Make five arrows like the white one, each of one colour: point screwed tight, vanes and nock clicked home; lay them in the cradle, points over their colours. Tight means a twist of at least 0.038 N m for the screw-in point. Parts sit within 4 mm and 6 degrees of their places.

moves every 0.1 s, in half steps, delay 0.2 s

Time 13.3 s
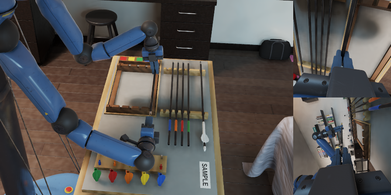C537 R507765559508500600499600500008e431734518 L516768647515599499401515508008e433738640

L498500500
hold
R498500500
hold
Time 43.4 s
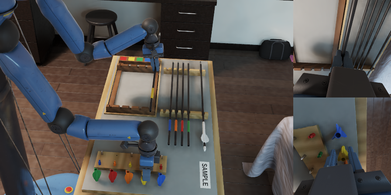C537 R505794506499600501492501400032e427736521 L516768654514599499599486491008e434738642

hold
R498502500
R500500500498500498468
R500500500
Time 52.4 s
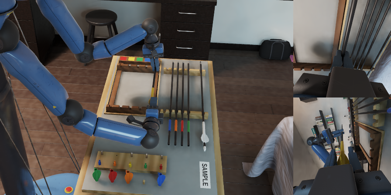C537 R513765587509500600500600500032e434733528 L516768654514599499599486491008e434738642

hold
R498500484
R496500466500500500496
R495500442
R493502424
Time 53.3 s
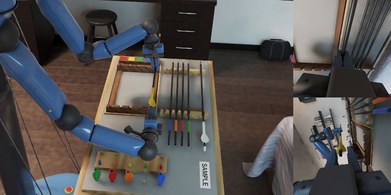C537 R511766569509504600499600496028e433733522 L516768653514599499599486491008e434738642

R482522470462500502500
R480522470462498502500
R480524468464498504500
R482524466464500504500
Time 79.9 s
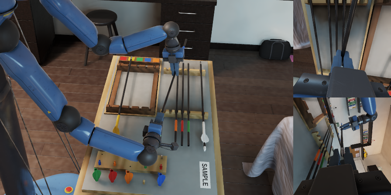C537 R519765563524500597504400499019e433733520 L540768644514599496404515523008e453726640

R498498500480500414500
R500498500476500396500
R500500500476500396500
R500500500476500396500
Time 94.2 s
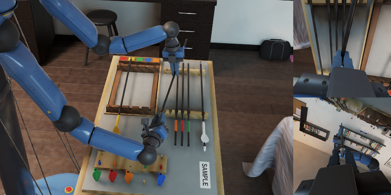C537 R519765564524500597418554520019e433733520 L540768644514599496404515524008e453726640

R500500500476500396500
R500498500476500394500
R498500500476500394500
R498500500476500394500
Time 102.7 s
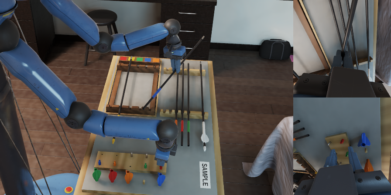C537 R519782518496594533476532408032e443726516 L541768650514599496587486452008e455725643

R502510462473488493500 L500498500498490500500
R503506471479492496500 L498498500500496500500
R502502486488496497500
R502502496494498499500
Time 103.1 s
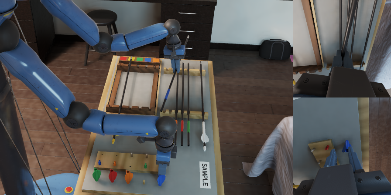C537 R520785507499600506490506401032e442727518 L541768650514599496596485475008e455725643

R500500498 L500500500
hold
hold
hold
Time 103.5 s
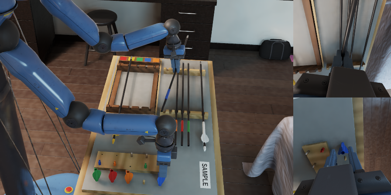C537 R520786505500600500492500400032e442727519 L541768650514599496596485476008e454725643

R498506500
R500514500
R500524502
R500530502
R500534500
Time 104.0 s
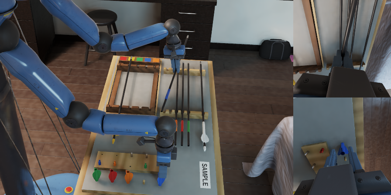C537 R520787505500600500492500400032e442727519 L541768650515599496596485476008e455725643

R500532500
R500526500
R500518500
R500508500
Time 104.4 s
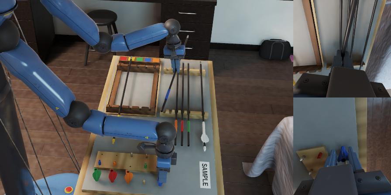C537 R520795505500600500492500400032e442727519 L541768650515599496596485476008e455725643

hold
hold
R498500500500500500468
hold
hold
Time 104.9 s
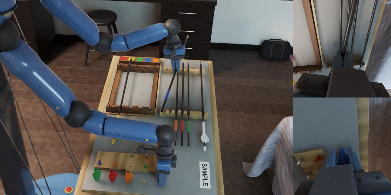C537 R521797505500600500492500400032e443726519 L541768650515599496596485476008e455725643

hold
hold
hold
hold
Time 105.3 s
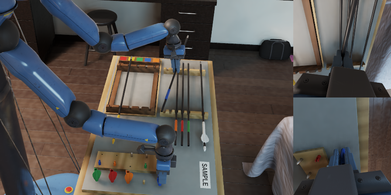C537 R520797505500600500492500400016e442727519 L541768650515599496596485476008e455725643

hold
R500492500
R500484500
R500474500
R498466500
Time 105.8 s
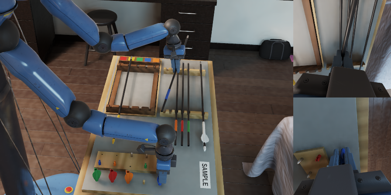C537 R521796505500600500492500400016e442727519 L541768650515599496596485476008e455725643

R498464502504500500500
R499466508508500499500
R499472522518502498500
R500478534526502497500
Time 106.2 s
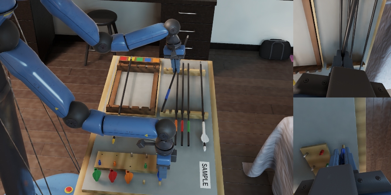C537 R520789506500600502492502400016e442727519 L541768650515599496596485476008e455725643

R499482540534502494500
R497484545538502494500
R499484546538504496500
R499484546538504496500
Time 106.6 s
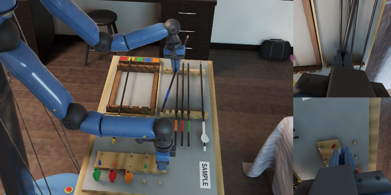C537 R520784513504597523490523403016e440728517 L541768650514599496596485476008e455725643

R499484546538504494500
R499484546538502494500
R499482546538502494500
R497482545538504494500
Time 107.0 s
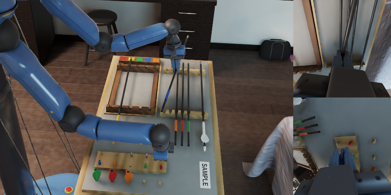C537 R520781524509587549490550414016e438729516 L541768650515599496596485476008e455725643

R497480543538504494500
R499480542538502496500
R499480544538502496500
R499480542538504494500
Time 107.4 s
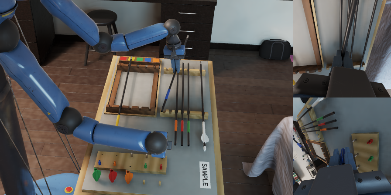C537 R520777534514569571491572432016e435731515 L541768650515599496596485476008e455725643

R497480543538504494500
R499478542538504494500
R499478540538502494500
R499480540538502494500
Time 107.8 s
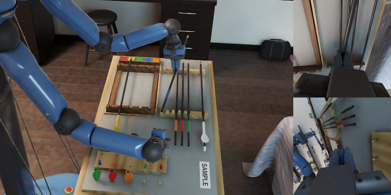C537 R520772543519545587493589455016e434732515 L541768650514599496596485476008e455725643

R499478540538504494500
R498478538538504494500
R498482536532502496500
R500484532526502497500
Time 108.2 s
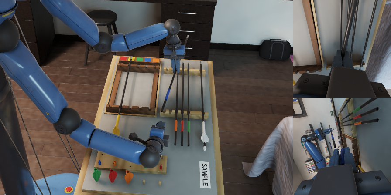C537 R520768552523517596497598483016e433732516 L541768650515599496596485476008e455725643

R501488528518502498500
R501494522508500499500
R501498512
R500500504
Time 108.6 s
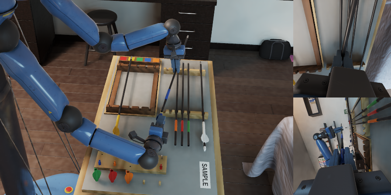C537 R520765559524500597499600500016e435732518 L541768650515599496596485476008e455725643

hold
hold
R500498504
R501498506
R499500508
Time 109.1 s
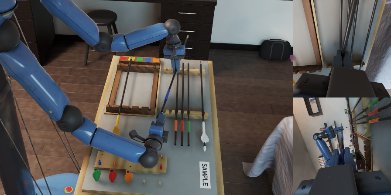C537 R521765560524500597500600500016e435731518 L541768650515599496596485476008e455725643

R499500508
R501498508502500498500
R503498510
R503500512500500500500
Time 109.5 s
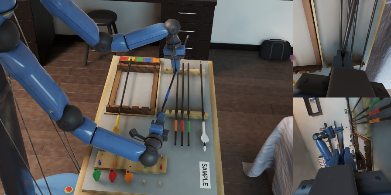C537 R521765562524500597500600500016e435732519 L541768650515599496596485476008e455725643

R501500512
R501500510
R501498508
R500498504
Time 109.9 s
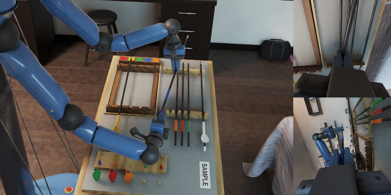C537 R522765564524500597500600500016e436731520 L541768650515599496596485476008e455725643

hold
hold
hold
R501500510
R505498522
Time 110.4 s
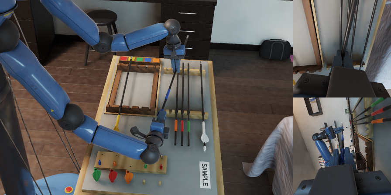C537 R522765565524500597500600500016e436731520 L541768650515599496596485476008e455725643

R508498537
R512500551
R513500557
R512500555
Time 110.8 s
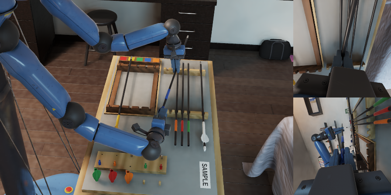C537 R523765572524499597500600501016e437731522 L541768650515599496596485476008e455725643

R512500549
R509500543
R508498535
R508498531
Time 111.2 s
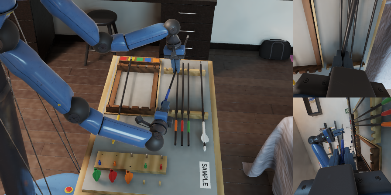C537 R526765582524499597500600501016e441729527 L541768650515599496596485476008e455725643

R506498534
R506498536
R506496534
hold
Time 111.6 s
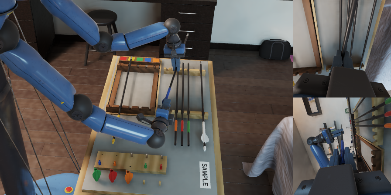C537 R527765586524500597500600500016e443727529 L542767653515599498596485476008e455725644

hold
hold
R499498512
R497498506
R496498496
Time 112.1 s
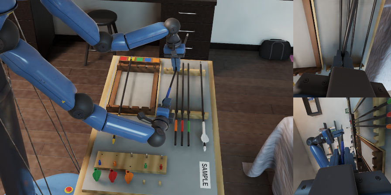C537 R528765588524499597500600500016e444726530 L542767653515599498596485477008e455725644

R494498487
R495498489
R495498493500500500516
R497498494
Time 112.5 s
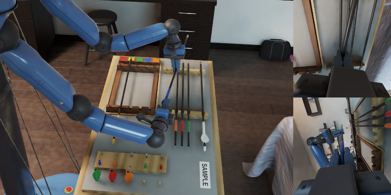C537 R527765586524500597500600500016e442727529 L541768651515599497596485476008e454725643

hold
hold
hold
hold
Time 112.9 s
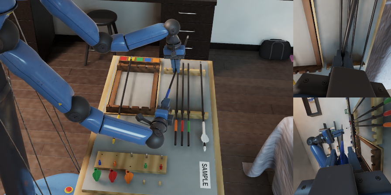C537 R527765585524500597500600500032e441728528 L541768650515599496596485476008e454725643

R496500484
R490500467500500500496
R485500441
R477500424498498500500
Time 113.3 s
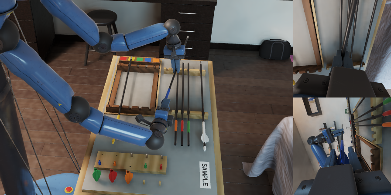C537 R526765583524500597500600500032e441728528 L541768650514599496596485476008e455725643

R469506427490498501500
R461512440482498502500
R452518455474498505500
R450522468466498506500
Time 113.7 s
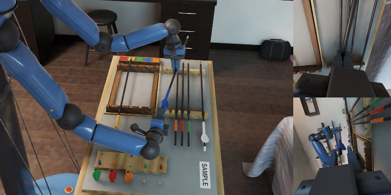C537 R520766568524506597499600494028e435732522 L541768650514599496596485476008e455725643

R447524474462496504500
R447524474462496504500
R446524470464496506500
R448524470464496506500
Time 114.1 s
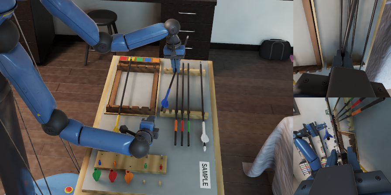C537 R509771560521531593496595469028e421739522 L541768650515599496596485476008e455725643

R448524470462496506500
R446522470462496506500
R446522468462496504500
R446522468462496504500
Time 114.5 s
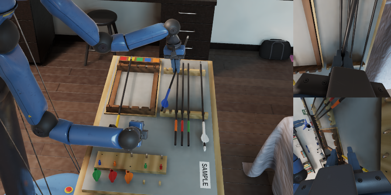C537 R497776553517557580492582443028e411742523 L541768650514599496596485476008e455725643

R446522468462496506500
R446522468462498506500
R448522466464498506500
R448520466464496506500
